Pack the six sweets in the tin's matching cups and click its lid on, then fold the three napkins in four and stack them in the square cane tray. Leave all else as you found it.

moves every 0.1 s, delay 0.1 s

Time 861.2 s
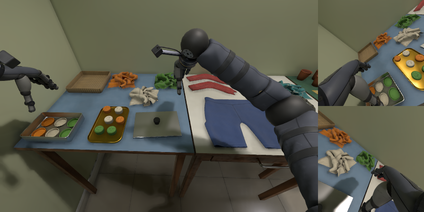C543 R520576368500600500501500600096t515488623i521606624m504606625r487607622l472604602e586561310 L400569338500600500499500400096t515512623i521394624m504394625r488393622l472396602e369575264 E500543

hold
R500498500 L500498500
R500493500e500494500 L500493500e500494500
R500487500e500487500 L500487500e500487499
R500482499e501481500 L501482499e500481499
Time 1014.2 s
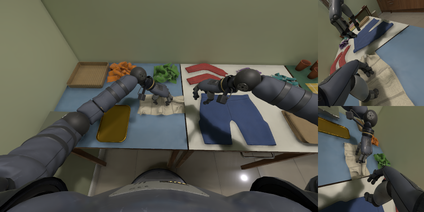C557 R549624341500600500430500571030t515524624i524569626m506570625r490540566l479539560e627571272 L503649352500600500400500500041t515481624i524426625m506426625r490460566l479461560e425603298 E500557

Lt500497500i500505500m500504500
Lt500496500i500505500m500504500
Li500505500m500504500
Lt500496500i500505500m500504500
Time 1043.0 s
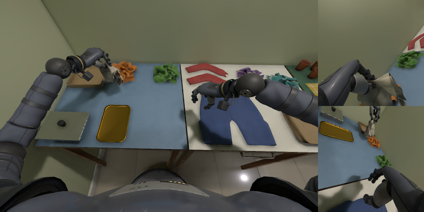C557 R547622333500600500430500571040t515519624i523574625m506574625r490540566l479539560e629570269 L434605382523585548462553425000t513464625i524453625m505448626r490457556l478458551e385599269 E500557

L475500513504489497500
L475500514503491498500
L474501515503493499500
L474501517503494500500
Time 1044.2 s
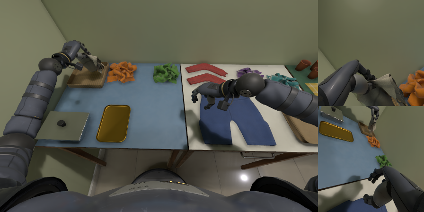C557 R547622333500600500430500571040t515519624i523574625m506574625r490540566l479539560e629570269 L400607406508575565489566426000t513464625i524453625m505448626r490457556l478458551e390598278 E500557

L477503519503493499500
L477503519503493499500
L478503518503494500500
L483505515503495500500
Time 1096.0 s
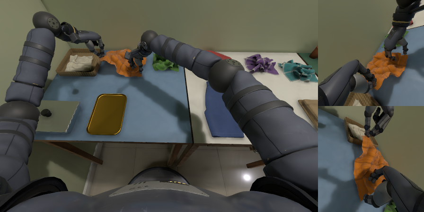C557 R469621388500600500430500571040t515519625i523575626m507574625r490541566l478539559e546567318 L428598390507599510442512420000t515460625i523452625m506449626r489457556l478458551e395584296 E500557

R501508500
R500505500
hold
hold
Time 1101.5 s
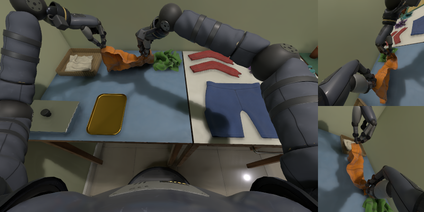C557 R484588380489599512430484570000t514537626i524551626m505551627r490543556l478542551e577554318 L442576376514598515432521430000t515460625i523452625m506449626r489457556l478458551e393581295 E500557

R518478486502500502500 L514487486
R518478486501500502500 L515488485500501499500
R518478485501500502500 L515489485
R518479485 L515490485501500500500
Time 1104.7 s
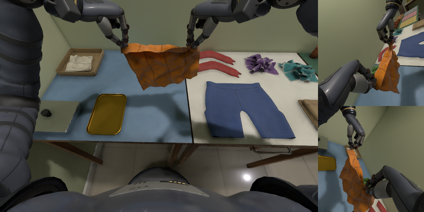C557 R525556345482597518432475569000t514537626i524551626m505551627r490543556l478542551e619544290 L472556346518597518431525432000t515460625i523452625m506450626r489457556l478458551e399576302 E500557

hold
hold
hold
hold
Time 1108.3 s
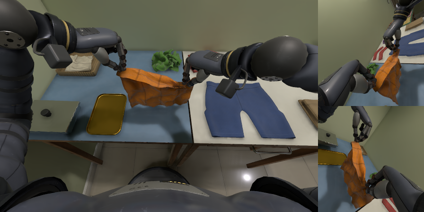C557 R523576324483597519436474572000t514537626i524551626m505551627r490543556l478542551e625551282 L471563327518597518431525432000t515460625i523452625m506450626r489457556l478458551e392582295 E500557

hold
hold
hold
R500501501 L500501501
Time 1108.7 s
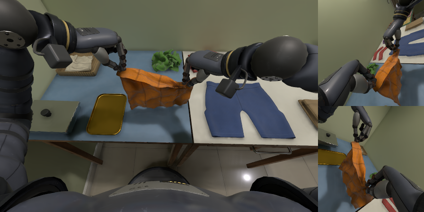C557 R523576324483597519436474572000t514537626i524551626m505551627r490543556l478542551e625551282 L471563327518597518431525432000t515460625i523452625m506450626r489457556l478458551e392582295 E500557

R500503503 L500503504
R500505506 L500507508
R500508509 L500510511
R500510512 L499511514
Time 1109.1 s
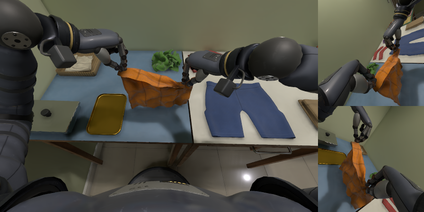C557 R523578327483597519436474572000t514537626i524551626m505551627r490543556l478542551e625552283 L471566330518597517431525432000t515460625i523452625m506450626r489457556l478458551e392584294 E500557

R500510513 L499512516501499500500
R500510514 L500513516
R500510514 L500513516
R500510514 L500513517
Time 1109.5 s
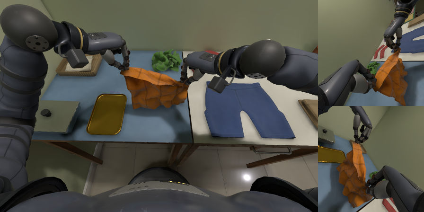C557 R523583333483597519436474572000t514537626i524551626m505551627r490543556l478542551e624555284 L471571337518597518431525432000t515460625i523452625m506450626r489457556l478458551e393587292 E500557

R500511514 L501513517499500500500
R500511513500500499500 L501513517499500501500
R500510514499500499500 L500512517499500501500
R500509515499500499500 L500512517499500501500
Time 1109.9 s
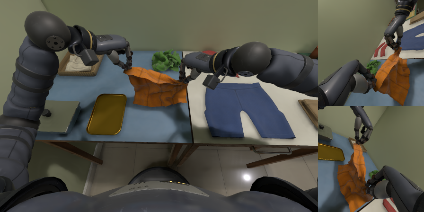C557 R523588339484597518435475572000t514537626i524551626m505551627r490543556l478542551e622557286 L471577345517597516431524431000t515460625i523452625m506450626r489457556l478458551e394589292 E500557

R500509514499500499500 L500512517
R500510514499500499500 L500512517499500501500
R500510514499500499500 L500512517
R500510514e496500505 L501511517500500501500
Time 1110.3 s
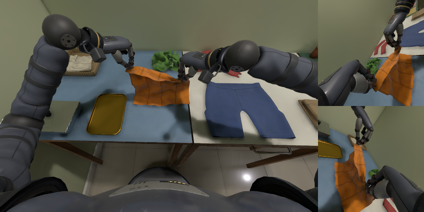C557 R523592345485598517435478573000t514537626i524551626m505551627r490543556l478542551e620559289 L471583353515598515431522431000t515460625i523452625m506450626r489457556l478458551e396590292 E500557

R500509514499501499500 L500512517499500501500
R500509514 L500512517499500501500
R500510514499500499500 L500512517
R500510514499500499500 L500512517500500501500
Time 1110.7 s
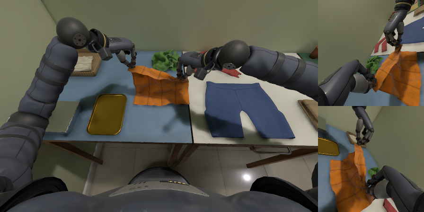C557 R523597352487598515435480573000t514537626i524551626m505551627r490543556l478542551e617559291 L471589360514598513430519431000t515460625i523452625m506450626r489457556l478458551e399591294 E500557

R499509514499500499500 L500512517499500501500
R500509514499500499500 L500512517499500502500
R500510514499500499500 L501512517499500502500
R500510514499500499500 L501512517
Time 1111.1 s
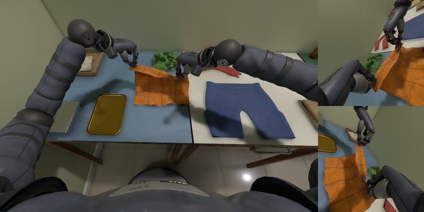C557 R523601358488598513435482574000t514537626i524551626m505551627r490543556l478542551e614561294 L471594368512599512430516431000t515460625i523452625m506450626r489457556l478458551e402591296 E500557

R500510515499500499500 L500512517499500501500
R500509515499500498500 L500513517
R500509514498500498500 L500512517499499501500
R500510514 L500512517499499502500
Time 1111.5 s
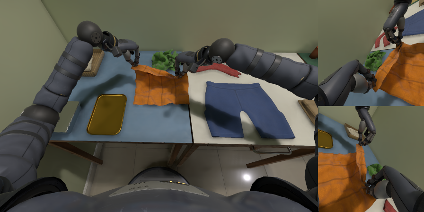C557 R523606365491599510434486574000t514537626i524551626m505551627r490543556l478542551e611562298 L471600377510599509430514430000t515459625i523452625m506450626r489457556l478458551e406591299 E500557

R500510514499500499500 L500512517499500502500
R500510514498500498500 L500512517498500502500
R500509514498500498500 L501512516
R499508512 L500510514499500501500
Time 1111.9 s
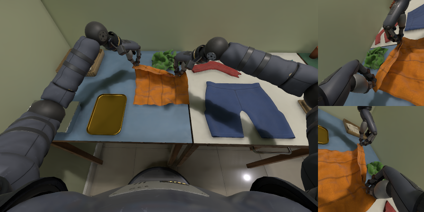C557 R523610371493599508434489574000t514537626i524551626m505551627r490543556l478542551e606564301 L471605383508599507430510430000t515459625i523452625m506450626r489457556l478458551e410590302 E500557

R500506509499500499500 L500508510
R500504506 L500505507500500501500
R500502504 L500503504
hold
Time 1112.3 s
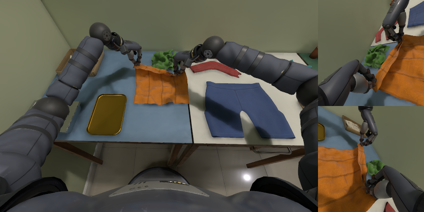C557 R523612374494600507434491574000t514537626i524551626m505551627r490543556l478542551e604564303 L471608387506600506429509430000t515459625i523452625m506450626r489457556l478458551e413589304 E500557

hold
hold
R500499499 L500499498
R500499498500501499500 L500498496
R500499496 L500496491
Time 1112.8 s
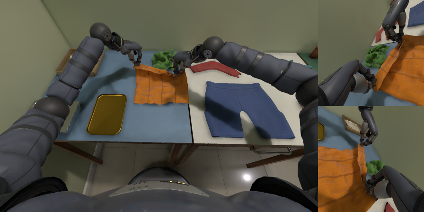C557 R523612374494600507434491574000t514537626i524551626m505551627r490543556l478542551e604564303 L472608386506600506429509430000t515459625i523452625m506450626r489457556l478458551e412589303 E500557

R500499494500502500500 L500495487
R500499492499502500500 L499494484
R500499492499502500500e504496498 L499493482
R500498492500502500500 L500493482
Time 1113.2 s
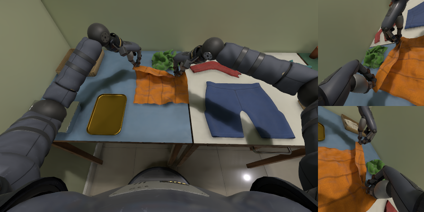C557 R523612371495600506436492576000t514537626i524551626m505551627r490543556l478542551e606563302 L471606380506600507429509430000t515459625i523452625m506450626r489457556l478458551e409591301 E500557

R500499491500502499500 L500493482
R500500491499502499500 L500494481
R500500492499503500500 L500496481
R500500492499503500500 L500499481499500501500
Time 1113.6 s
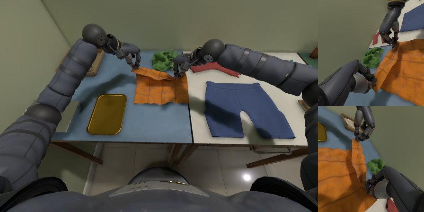C557 R523611367496600506438493578000t514537626i524551626m505551627r490543556l478542551e607563301 L471603372506600507429509430000t515459625i523452625m506450626r489457556l478458551e405592297 E500557

R500502491499502499500 L500502481498500501500
R500503492499502499500 L500504481498500501500
R500503492499502499500 L501505481498500502500
R500502492499502499500 L501505482
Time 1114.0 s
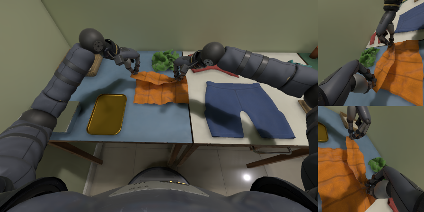C557 R523612364497600505441494581000t514537626i524551626m505551627r490543556l478542551e608563300 L471604363505600505429506430000t515459625i523452625m506450626r489457556l478458551e402594294 E500557

R500503492499503499500 L500506482499500501500
R499503492499503499500 L500507482498500501500
R499504492499503499500 L501508483498501501500
R500504493499502500500 L501509483498501501500
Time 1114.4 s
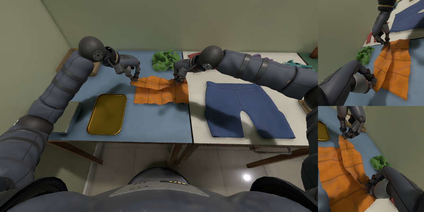C557 R523613360498600503445496583000t514537626i524551626m505551627r490543556l478542551e608564300 L472607355503600503429504429000t515459625i523452625m506450626r489457556l478458551e399596290 E500557

R501505494498502500500 L500510484499500501500
R500505494498503499500 L501511484499500501500
R499505493499503499500 L501511485499500501500
R500504494499502499500 L500510487499500501500
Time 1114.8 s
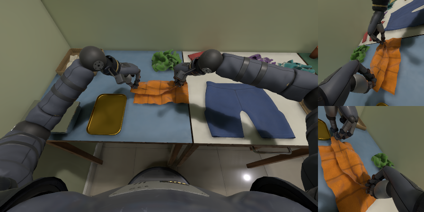C557 R523616357499600501448499586000t514537626i524551626m505551627r490543556l478542551e608565299 L472611348501600501429501430000t515459625i523452625m506450626r489457556l478458551e397598286 E500557

R501503496499502499500 L500507490499500501500
R500502498 L501505493
R500502498 L500503496
hold
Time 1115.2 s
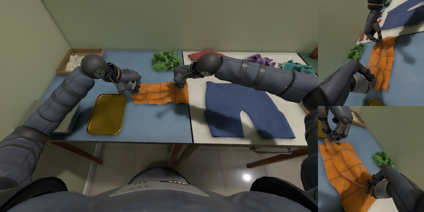C557 R523617356500600500450500587000t514537626i524551626m505551627r490543556l478542551e608566299 L472614344500600500429500430000t515459625i523452625m506450626r489457556l478458551e396599284 E500557

hold
hold
R501501499 L501502499
R502503498 L503505497
R503506497501500501500 L504508495
